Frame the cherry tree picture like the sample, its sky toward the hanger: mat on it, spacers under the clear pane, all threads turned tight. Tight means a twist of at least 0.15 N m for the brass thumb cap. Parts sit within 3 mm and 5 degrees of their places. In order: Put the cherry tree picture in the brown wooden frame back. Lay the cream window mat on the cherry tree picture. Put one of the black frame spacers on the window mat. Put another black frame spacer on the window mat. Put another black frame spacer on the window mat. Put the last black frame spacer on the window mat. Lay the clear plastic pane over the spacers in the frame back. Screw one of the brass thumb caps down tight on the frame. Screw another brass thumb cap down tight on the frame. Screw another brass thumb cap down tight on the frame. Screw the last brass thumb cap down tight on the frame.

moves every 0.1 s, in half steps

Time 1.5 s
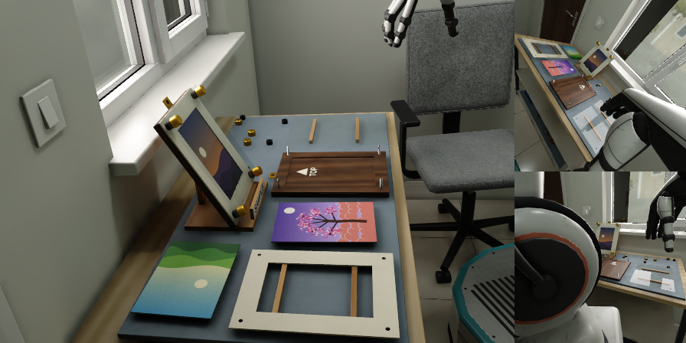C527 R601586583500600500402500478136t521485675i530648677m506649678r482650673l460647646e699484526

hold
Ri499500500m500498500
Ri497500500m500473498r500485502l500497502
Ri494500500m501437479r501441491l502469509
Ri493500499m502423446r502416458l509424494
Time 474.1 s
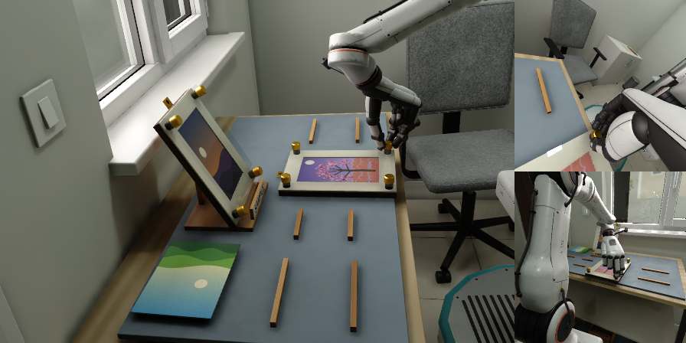C527 R569640544498600500591501541014t521548677i534583678m509583678r486561580l469560572e639540516

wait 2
Rt502510497i499497499m499496498
Rt501503499i500499499m500499499
R502500499t500499500i500501500m500501500
Rt500499500i500501500
Rt500498500i500502500m500502500
Rt500498500i500503500m500503500
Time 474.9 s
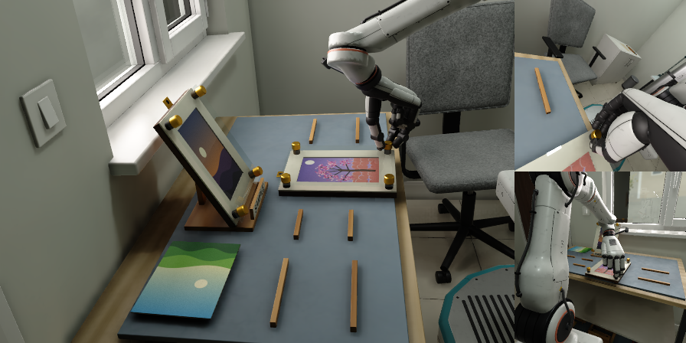C527 R569640544498600500591502541017t521546677i534585678m509585678r486561580l469560572e639540516

Rt500495500i500506500m500506500r500499502l500499502
Rt500495500i500506500m500504500r500496504l500500504
Rr500498508l500498505
Ri500501500r500499506l501497508
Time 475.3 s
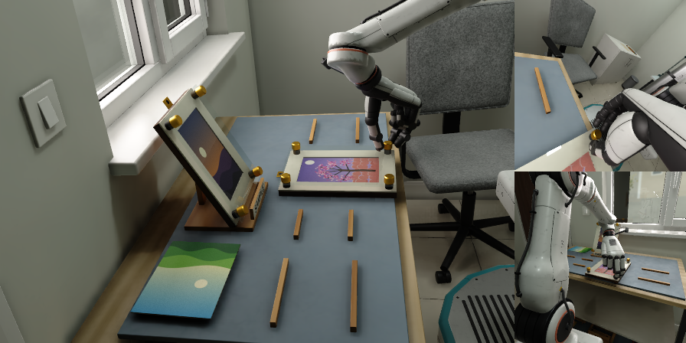C527 R569640544498600500591502541027t521542677i534591678m509590678r486557584l469559576e639540516

R503498501500494500500r500500504
R503496501500456500500i500499500r500500503l501499503
R502492499500416500500r500500503l501500502
R504492499500398500500t500501499r500500503l501500502
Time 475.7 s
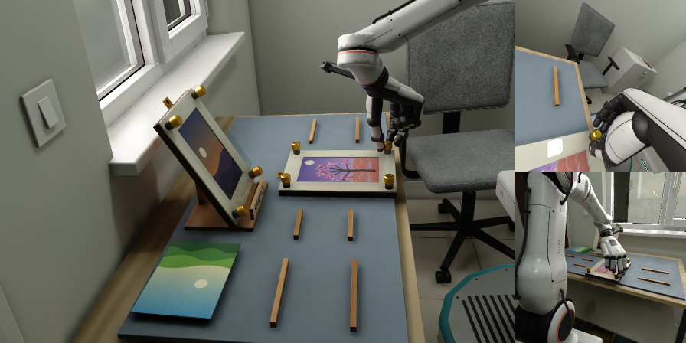C527 R569640544499600499573502568028t521541677i534590678m509590678r486558590l469556582e646537514

R504494499501396502500t500501500r500500503
R503496501501396502500t500501500r500500503l500499502
R503496501503396501500
R503498501503396501500t500501500
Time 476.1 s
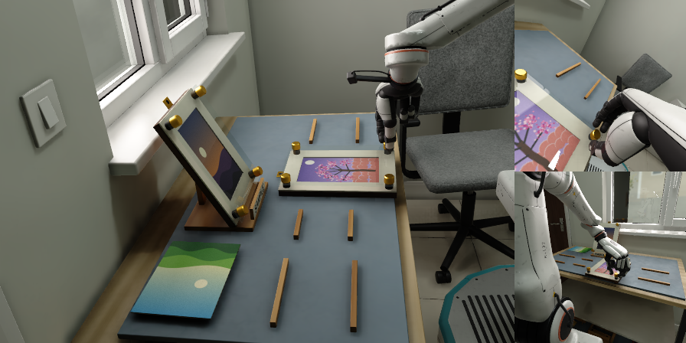C527 R569639544501600498504502600027t521542677i534590678m509590678r486557593l470555585e668534513

R503498501501398502500
R503496501499412504500
R503496501499426504500
R503496501501434502500
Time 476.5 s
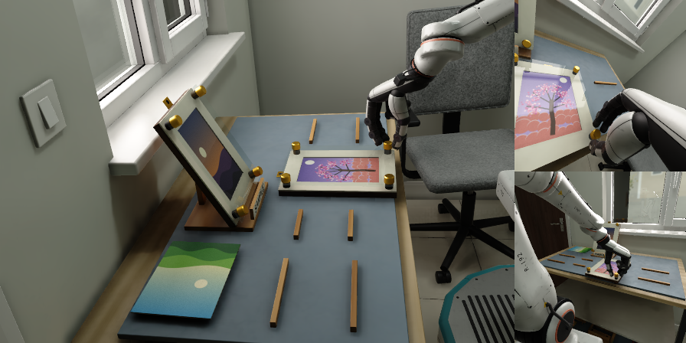C527 R570639544502600498440503580026t521543677i534590678m509590678r486557593l470555585e688536512

R501498502501444502500
R501496502499452504500
R501498502499458503500
R499496504499462503500
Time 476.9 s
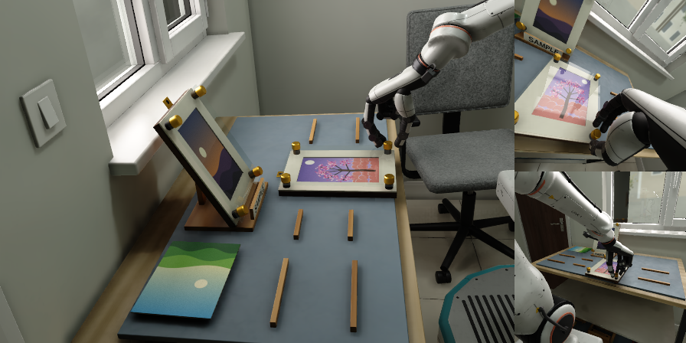C527 R570639543503600499414503551026t521543677i534590678m509590678r486557593l470555585e693538507

R499498503499464503500
R501498502501464502500
R501498502501464502500
R499498503499464503500
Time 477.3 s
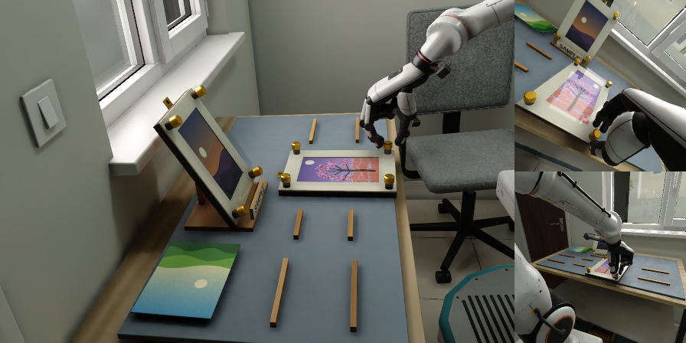C527 R570639544502600500403502526026t521543677i534590678m509590678r486557593l470555585e692538504

R499500503498466501500
R501500502498462501500
R501500502498458501500
R501500502498452501500
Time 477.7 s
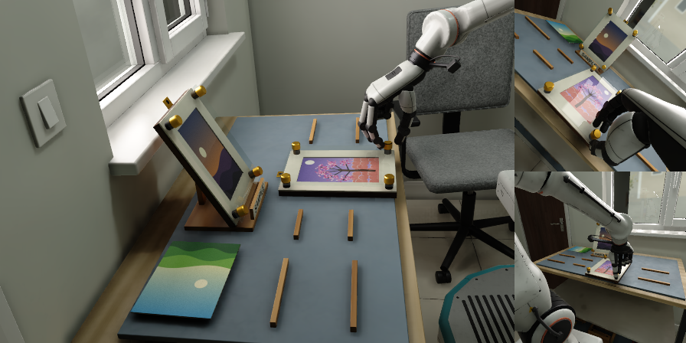C527 R570639544502600501400502496026t521543677i534590678m509590678r486557593l470555585e686537504

R498498501500448500500
R498500501500442500500
R499502503497432499500
R501504502497426499500t500501500m500499500
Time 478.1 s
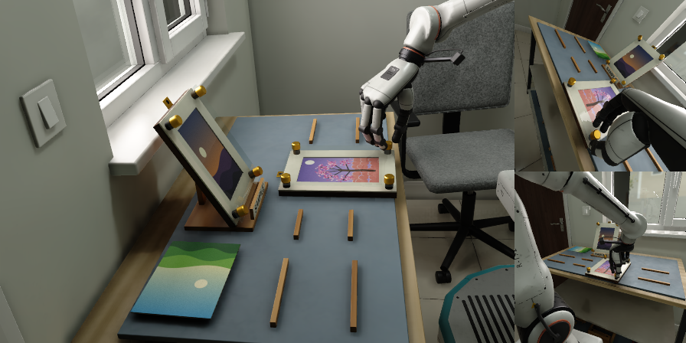C527 R569639544501600502411502453026t521543677i534590678m509590678r486557593l470555585e675535510

R501504502497448499500t500505500i500497500m500495500
hold
R502500499499496498500t500505500i500496500m500495500
R502500499499500498500t500504500i500496500m500495500
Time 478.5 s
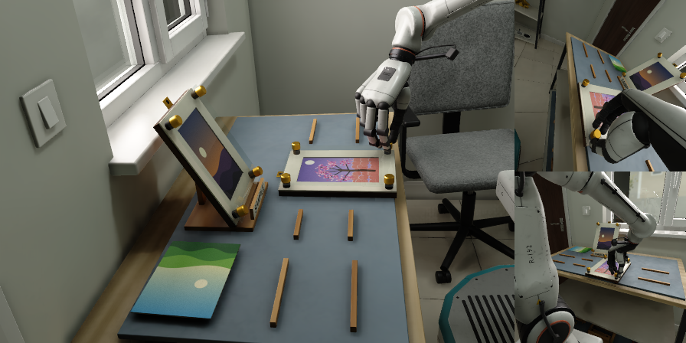C527 R569640544501600502425502434018t521547677i534587678m509585678r486557593l470555585e668534514

Rt500499500m500495500
Ri500496501m500501500
Rt501505499i499500500m500498499
Rt502517495i498495498m500493496r500500497l501501497
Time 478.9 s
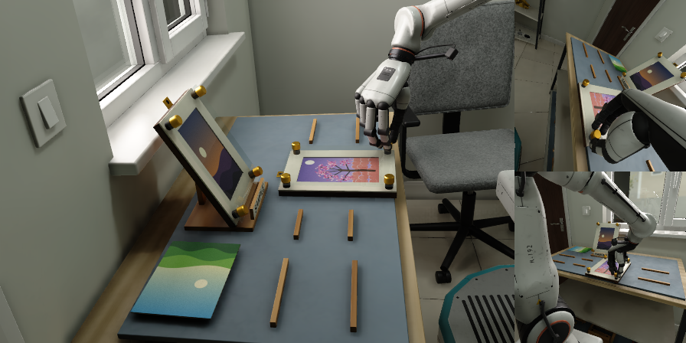C527 R569640544501600501425502434016t521547677i534584679m509584678r486557593l470555585e668534514

Rt502523493i498492496m499489495r500500496l501501496
Rt502520494r500500496
R500500500500502500500r499500496l501501496
R500502500500508500500t502519494r499500496
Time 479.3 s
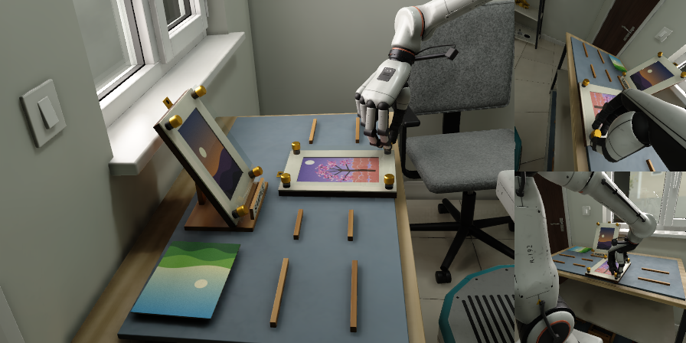C527 R569640544501600501424502435012t521550676i534584677m508582677r486557589l470556580e668534514

R500506500500532500500r500501496l501501497
R502508499500558500500t502522493i498490497m500490496r500501496l500501497
R502506499501568502500t502525491i498489496m500490495r500501496l500501497
R502506499501566502500t503527490i498488496m500488495r500501496l500501497
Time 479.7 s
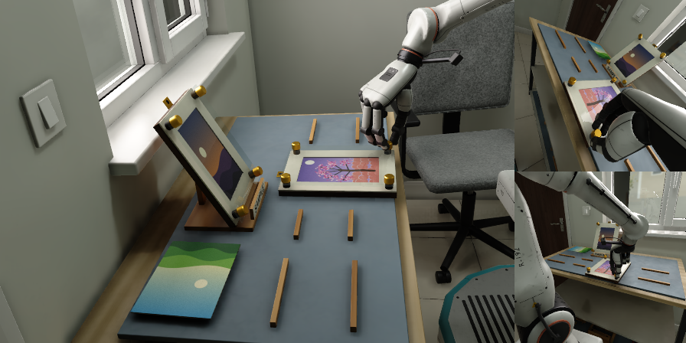C527 R570640544502600500406502465012t521550676i534584677m509582677r486558584l470558576e677535508

R501508497500560500500r500501496l500501497
R501506497502554499500l500501497
R501506497503546501500t502527490r499502498
R501508497501540502500
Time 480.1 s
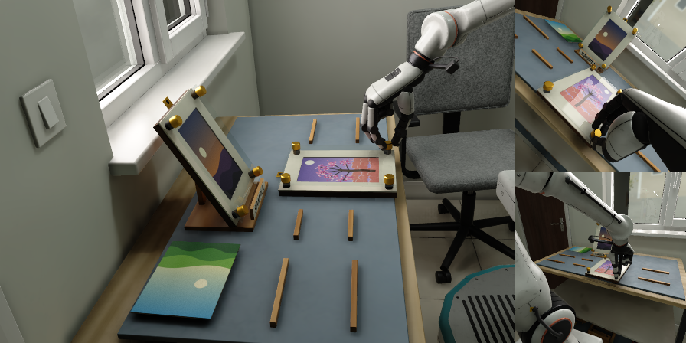C527 R570640544502600500400502506011t521550676i534584677m509582677r486559580l469559573e687537504

R502508499500538500500
R500508500502536499500
R499506498502534499500
R499506498500534500500
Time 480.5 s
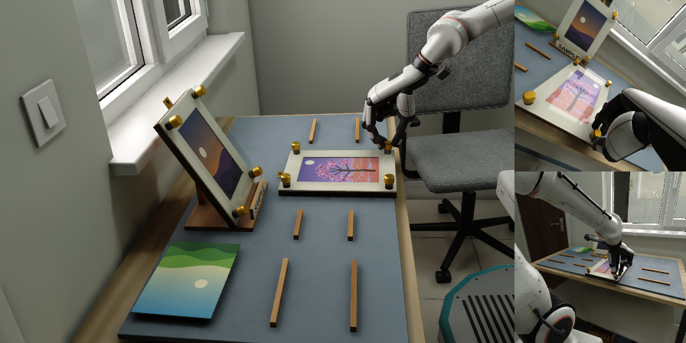C527 R570640544501600499405502533011t521550676i534584677m509582677r486560580l469559572e692538505

R500508500499536498500
R500508500499536498500
R499508498501540497500
R499508498502544499500
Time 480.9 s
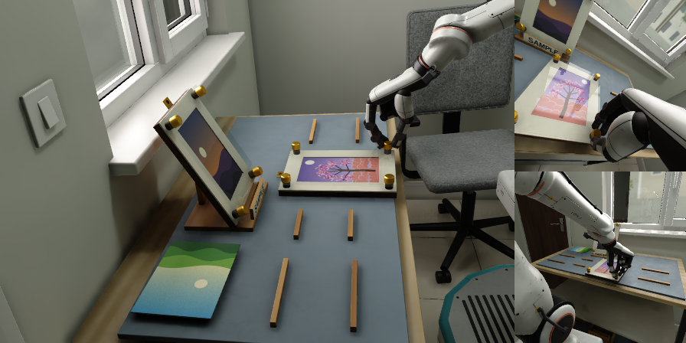C527 R570640544501600499418502558011t521550676i534584677m509582677r486560580l469559572e693538508

R500508500500548500500
R500508500499560498500
R500508500499570498500
R500508500499582498500
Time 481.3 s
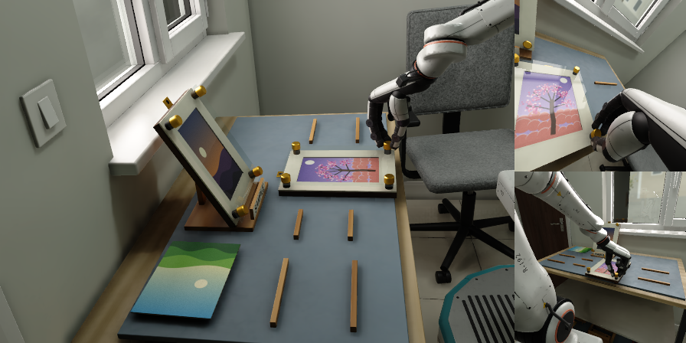C527 R570640543500600498451502587011t520550676i534584677m509582677r486560580l469559572e686536512

R500508500499588496500
R498508501501592496500
R498506501501594496500t507526490
R501506502499594496500
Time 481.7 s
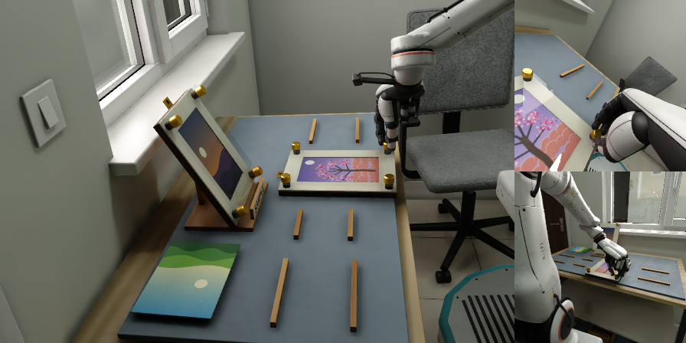C527 R569640543499600499516501599011t516551676i534583677m509583678r486560580l469559572e665534513

R503508501497592497500
R503506501499564498500t511527491m499486494
hold
Rt515526491
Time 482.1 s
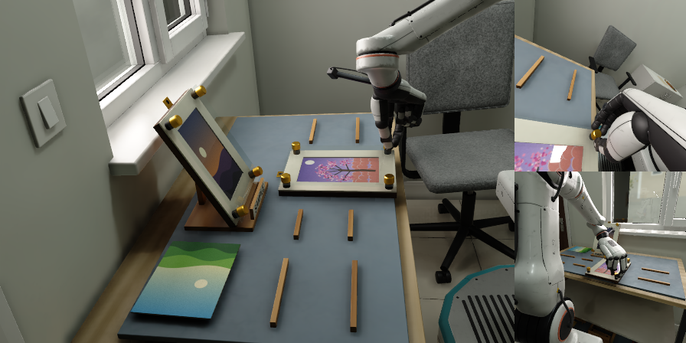C527 R569640543498600500558501582009t513552675i535582677m509582677r486560580l469559572e651536514

R503506501497502499500
Rt516526490
R501502502
R501498502t515523493i497491497m499490496
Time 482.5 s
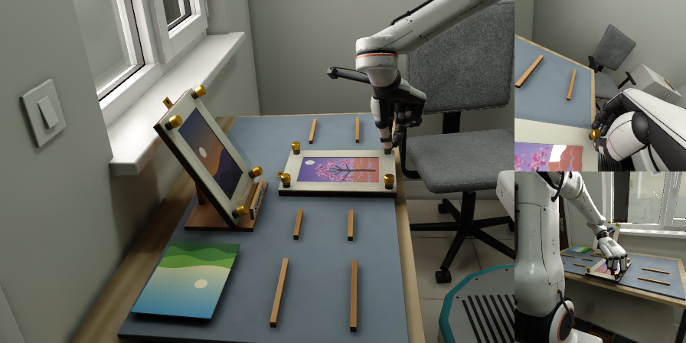C527 R569640543499600499558501581009t514552675i535583677m509580677r486560580l469559572e651536514

Rt506509498i498495499m500497499
Rt498499500i500499500m500502501
Rt498499500i500500499m501503501
Rt499498500i500500499m500504500
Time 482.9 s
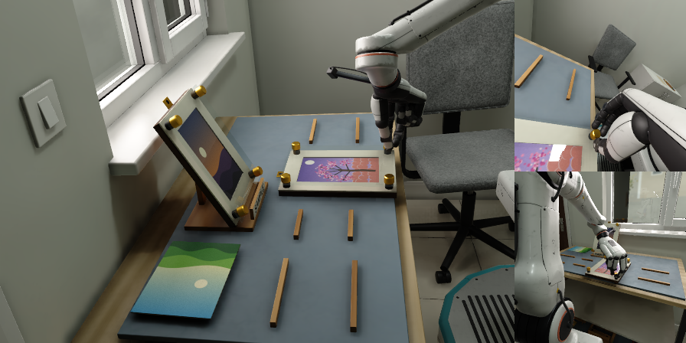C527 R570640543499600499559502581012t513550676i535585678m509580677r486560580l469559572e651536514

Rt500498500i500501500m500504500
Rt501495500i500504500m500506500r500500501l500500501
Rt505494500i500506500m500507500r500497504l500499502
Rt507495501i499504501r500497509l501497507
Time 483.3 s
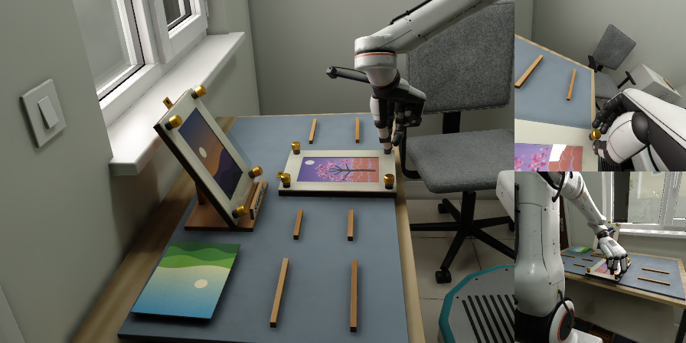C527 R569640544499600499559502581022t514545676i535589677m509588677r486559581l468559573e651536514

Rt506498501i499501501m500502501r500499506l501498504
R502498499500498500500r500499504l501498507
R502500499500484500500t502500500r500500503l501499506
R502500499500468500500t501502500i500498500m500498500r500499507l501499506
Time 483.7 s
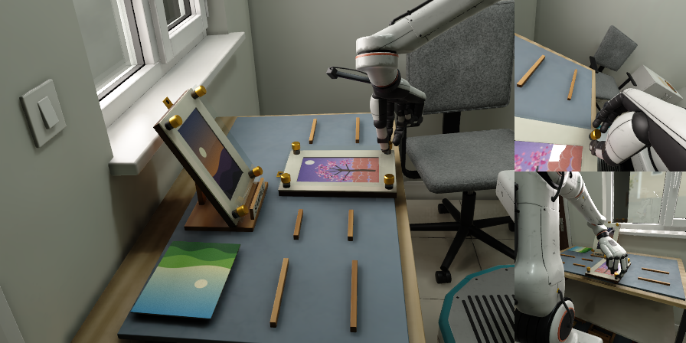C527 R569640544499600499554502584025t520543676i534590678m509589678r486557588l469556582e652536514

R502500499500472500500t501505500i500495500m500495500
Ri500495500
Rt500504500i500494500m500495500
Rt500504500i500499500m500495500
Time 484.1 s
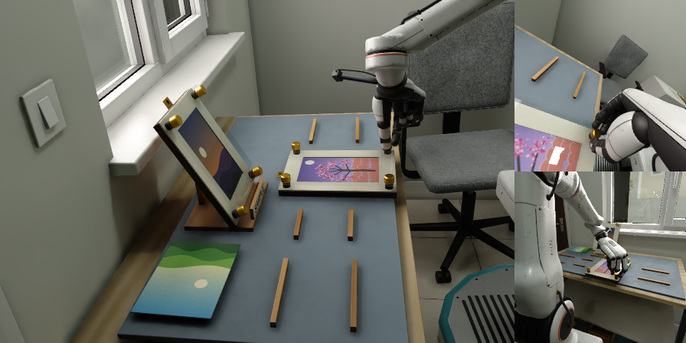C527 R569640543500600498544502590017t521547677i534586679m509584678r486557594l470555585e655535513

Rt500505500m500495500
Rt500503499i499495499m500499499r500500499
Rt501514496i498489497m500495497r500501497l500501497
Rt502523491i497485495m500490494r500500496l501500496
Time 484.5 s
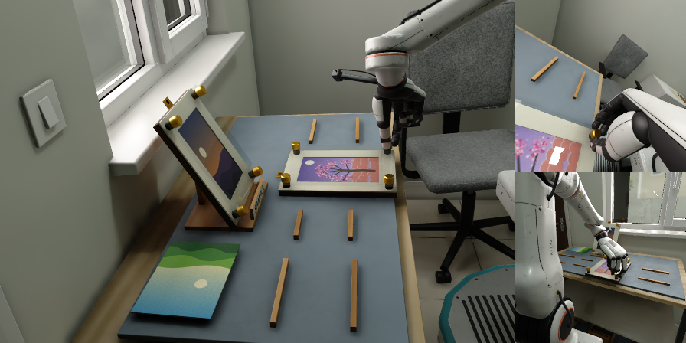C527 R569640543500600499544502590013t521549677i534584679m509582678r486557592l469556583e655535513

Rt503525491i497485495m499489495r500500496l501501496
Rr500500496l501501496
R501502502500502500500t503525491r500500496
R501504502500506500500i497484494m500491496r500501496l501501497
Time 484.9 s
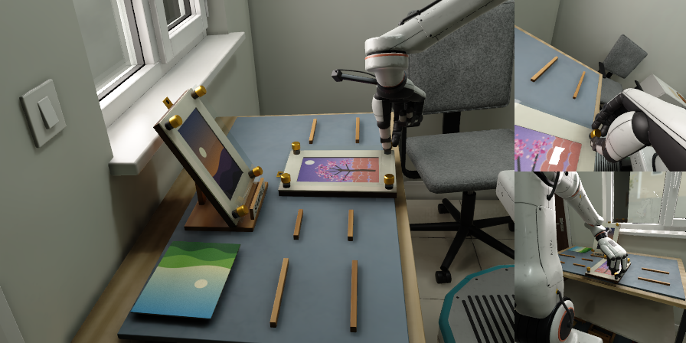C527 R569640543499600499545501589011t521550676i534584679m508580677r486557587l470557578e655535513

R501506502500518500500t503526490r500501496l500501497
R501508502500532500500t504526490r500501496l500501497
R501508502500542500500
R503508501499548498500r499501497l500501497
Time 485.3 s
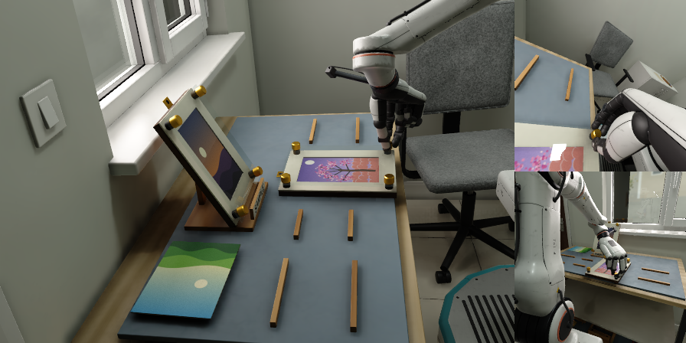C527 R569640543498600499565502576010t517550675i535583678m508581677r486558583l470558575e649536514

R503508501499548498500
R503508501499550498500t510526491m500489495r500502498l500501498
R502508499497552499500
R502508499497550499500t514526491r500502498
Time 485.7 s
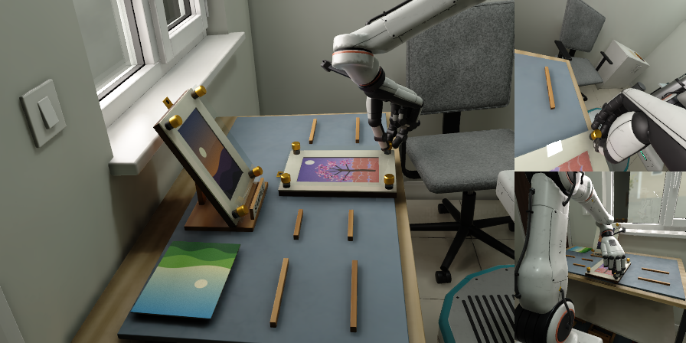C527 R569640544498600500588502547010t514551675i535583678m509582677r486560580l469559573e641539516

R502508499498532501500
R502508499498514501500
Rt518525491i495485494r499501499
hold
R502506499t515522493i496487495m499490496
R502504499t507509498i498494498m500496498
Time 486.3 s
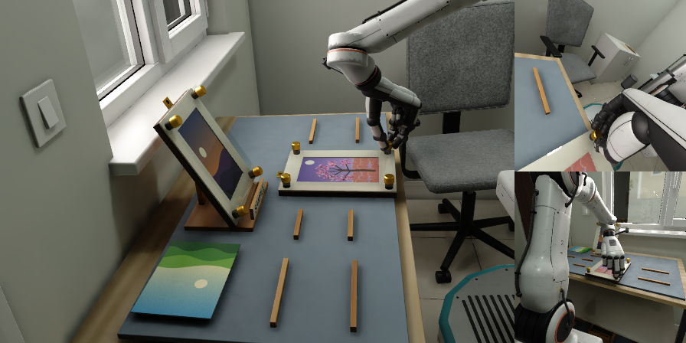C527 R569640544498600500592502540010t513551675i536583678m509582677r485561579l469559572e638540516

R502500499t500499500i500501500m500501500r501500500
R502496499
Rt500498500i500502500m500502500
R500496500t500498500i500502500m500502500
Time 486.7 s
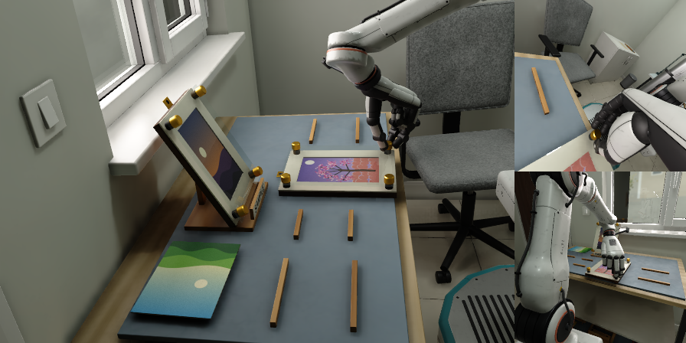C527 R569640543498600499592502538015t512549675i536585678m509584677r486561580l469559573e638540517

R501496502500502500500t501496500i500505500m500505500r499499501l500500501
Rt504494501i499506500m500506501r499498506l500500504
Rt506495502i498504500l501497507
Rt506497501r500498510l501498504
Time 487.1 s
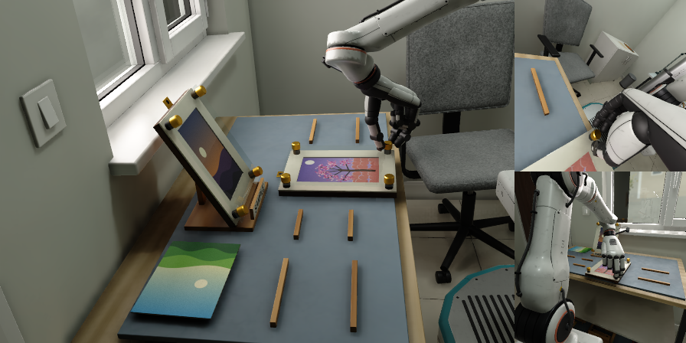C527 R569640544498600499593502538027t517543676i534591678m509590678r486559585l469558578e638540517

Rt505499501m500501500l501497506
Rt503500500r500499506l501498505
Rr500500503
R502498499t501499500i500501500m500501500r500500502l501500503
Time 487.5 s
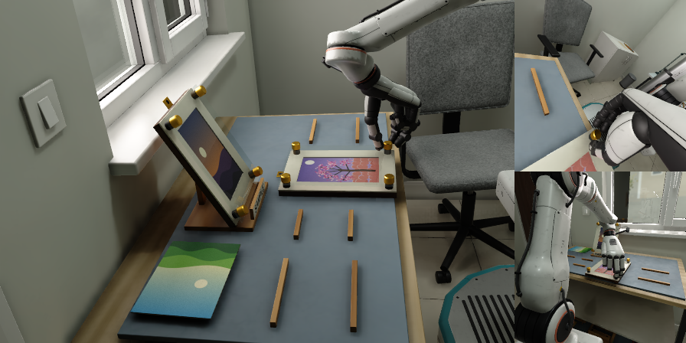C527 R569640544498600499593502538027t521542677i534591678m509590678r486557593l470555583e638540517

R502486499m500502500
R502472499
R502454499500498500500t500497500i500503500m500503500
R502444499500496500500t500499500i500501500m500501500
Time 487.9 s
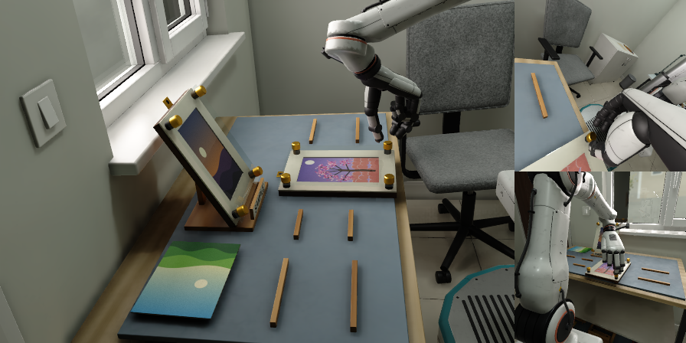C527 R569632543498600499592502539032t521540677i534593678m509593678r486557594l470555585e640539516

R506448494500482500500t500495500i500504500m500504500
R510458486500464500500t500499500i500501500m500501500
R515468478500448500500t500495500i500505500m500505500
R516474473502434499500t500499500i500501500m500501500
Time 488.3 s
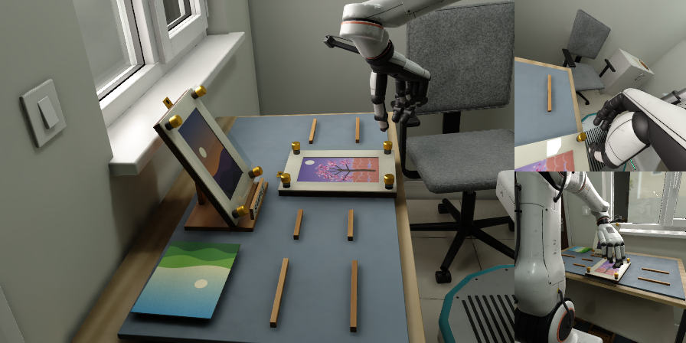C527 R571624540498600498576502565039t521537677i534597678m509597678r486557594l470556585e649537514

R517478471502430499500t500494500i500505500m500505500
R519478470500428500500t500499500i500501500m500501500
R520478472500428500500t500494500i500506500m500506500
R518478472500430500500t500499500i500501500m500501500
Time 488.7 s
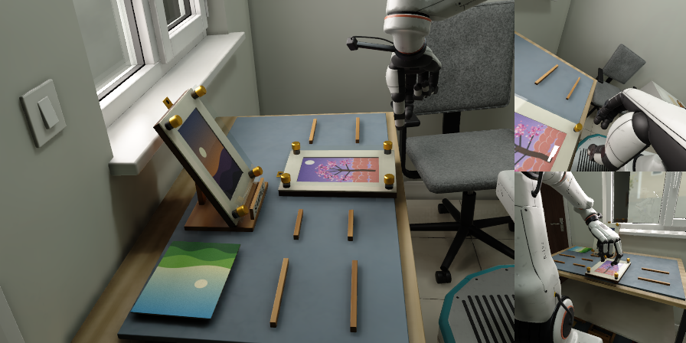C527 R575619533500600498530502595048t521532677i534601678m509601678r486557594l470556585e668534513

R516480473500434500500t500494500i500505500m500505500
R515480476501440502500t500499500i499500500m499500500
R512484481501452502500t500496500i500504500m500504500
R509488488498466501500
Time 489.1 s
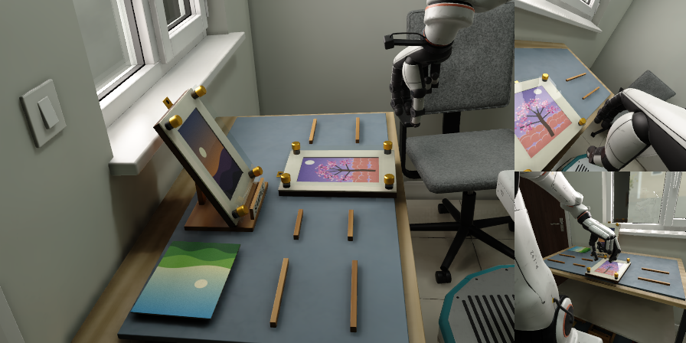C527 R578616528500600499489501599054t521529677i534604678m509604678r486557594l470556585e685536517

R504494494498482501500
hold
hold
hold
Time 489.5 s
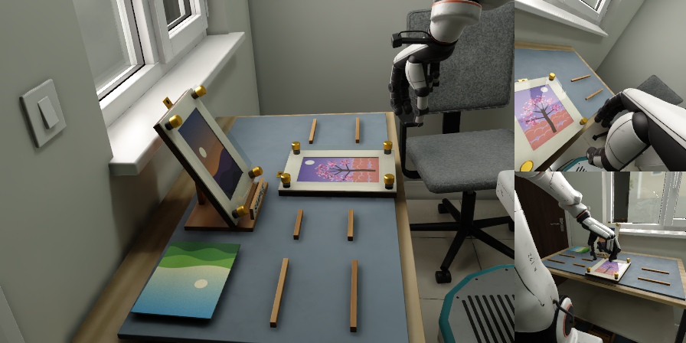C527 R578615528500600498484502599057t521528677i534606678m509606678r486557594l470556585e689537518

hold
hold
hold
hold
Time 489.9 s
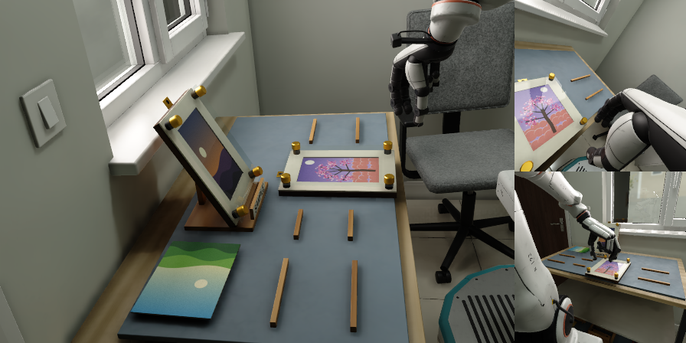C527 R578615528500600498484502599057t521528677i534606678m509606678r486557594l470556585e689537518

hold
hold
hold
hold
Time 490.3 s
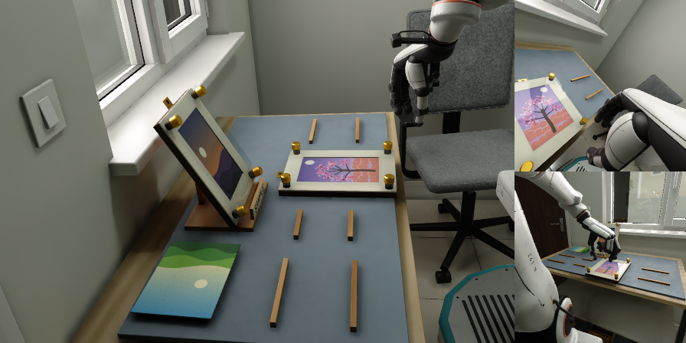C527 R578615528500600498484502599057t521528677i534606678m509606678r486557594l470556585e689537518

done
